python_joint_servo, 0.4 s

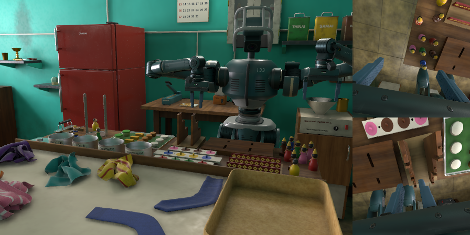R joints 104 62 -85 131 -74 98 -111, 323 -219 204, 0 0 -100, 3 -100 0, 31. L joints 136 71 -111 116 113 -104 45, 355 324 280, 1 0 -100, 0 -100 0, 110. Torso joints 328. Base. Camera 1738 170 475, -92 -32 -22, -33 94 1
right.servo_j([1.814, 1.077, -1.490, 2.293, -1.285, 1.715, -1.932])
right.gripper.move(0.031)
left.servo_j([2.378, 1.238, -1.931, 2.018, 1.976, -1.821, 0.788])
left.gripper.move(0.110)
torso.move(0.328)
base.move(0.000, 0.000, 0.000)

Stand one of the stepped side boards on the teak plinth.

right.servo_j([1.748, 1.020, -1.536, 2.172, -1.386, 1.673, -2.010])
left.servo_j([2.378, 1.239, -1.932, 2.020, 1.975, -1.820, 0.788])
